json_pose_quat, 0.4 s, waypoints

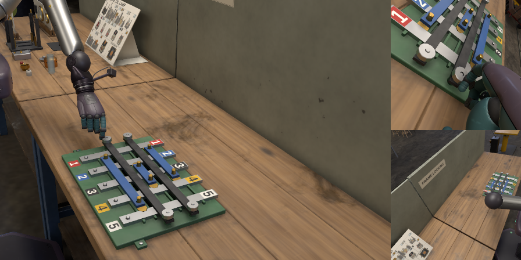R 368 -166 40, 0 -1 -100, -1 -100 1, 38, tips 15 10 114, 14 82 115, 6 44 75, -10 40 66, -21 39 59. Base. Camera -17 -1391 702, 47 76 -45, 86 -50 5
{"arm": {"position": [0.368, -0.166, 0.040], "rotation": [0.003, 1.000, -0.004, -0.001], "gripper": 0.038, "thumb": [0.015, 0.010, 0.114], "index": [0.014, 0.082, 0.115], "middle": [0.006, 0.044, 0.075], "ring": [-0.010, 0.040, 0.066], "little": [-0.021, 0.039, 0.059]}, "base": [0.000, 0.000, 0.000]}

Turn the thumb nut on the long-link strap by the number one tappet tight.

{"arm": {"position": [0.393, -0.190, 0.039], "rotation": [0.003, 1.000, 0.001, 0.000], "gripper": 0.037, "index": [0.014, 0.080, 0.115], "middle": [0.007, 0.044, 0.074], "ring": [-0.010, 0.040, 0.065]}}
